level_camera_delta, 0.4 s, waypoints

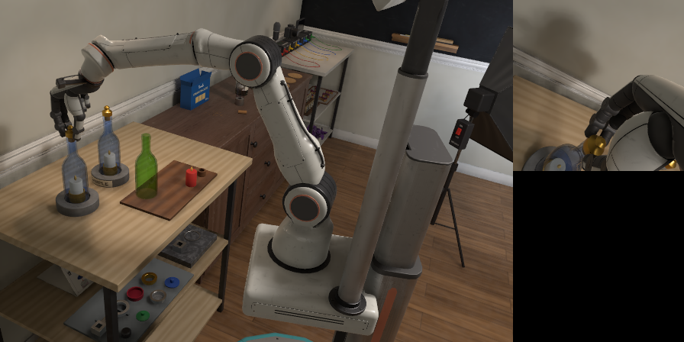R -479 603 1199, -2 100 1, -80 -2 60, 21, tips 20 41 176, 35 84 178, 8 83 178, -14 61 79, -31 59 72. Base. Camera 864, 5 49 87, 99 -11 0

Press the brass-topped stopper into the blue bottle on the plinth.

R501518500500500500485t506537487i495478490m500486493r500500500l501500501
